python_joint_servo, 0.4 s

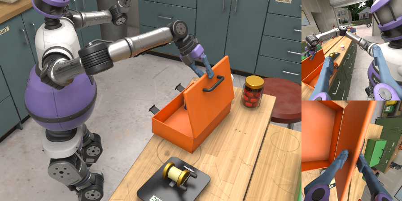R joints -42 138 47 83 -90 70 -12, 633 -404 270, 53 -32 -79, 54 -58 60, 21. L joints 76 26 -24 99 -43 77 -19, 360 79 454, -41 -91 -7, -91 40 10, 100. Torso joints 273. Camera 285 -1395 976, 10 78 -62, 99 -15 -3
right.servo_j([-0.737, 2.409, 0.827, 1.446, -1.573, 1.226, -0.217])
right.gripper.move(0.021)
left.servo_j([1.319, 0.462, -0.418, 1.732, -0.746, 1.342, -0.335])
left.gripper.move(0.100)
torso.move(0.273)

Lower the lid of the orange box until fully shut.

right.servo_j([-0.692, 2.393, 0.794, 1.711, -1.707, 1.237, 0.036])
left.servo_j([1.320, 0.461, -0.419, 1.731, -0.747, 1.341, -0.334])
